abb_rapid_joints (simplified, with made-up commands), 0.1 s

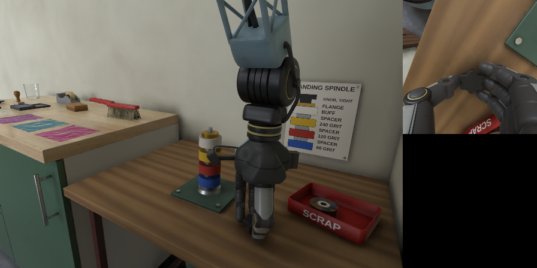R joints 28 53 18 99 -27 32 -35, 717 -182 29, -1 0 -100, 76 65 0, 38, tips 0 -28 175, 30 25 177, 0 33 179, -30 25 177. Torso joints 531. Base. Camera 343 -402 335, 67 68 -28, 71 -70 0
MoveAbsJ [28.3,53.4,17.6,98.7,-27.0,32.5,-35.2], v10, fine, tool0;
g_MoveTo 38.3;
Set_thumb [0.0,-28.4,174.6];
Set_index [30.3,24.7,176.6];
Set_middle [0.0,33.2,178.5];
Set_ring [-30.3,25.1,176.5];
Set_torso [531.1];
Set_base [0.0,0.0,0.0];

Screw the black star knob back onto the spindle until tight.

MoveAbsJ [28.7,52.0,18.1,99.2,-26.5,33.4,-35.5], v60, fine, tool0;
g_MoveTo 22.9;
Set_thumb [0.0,-18.7,171.5];
Set_index [30.3,20.5,176.3];
Set_middle [0.0,19.8,175.5];
Set_ring [-30.3,20.9,176.3];
Set_base [-0.1,0.0,0.0];
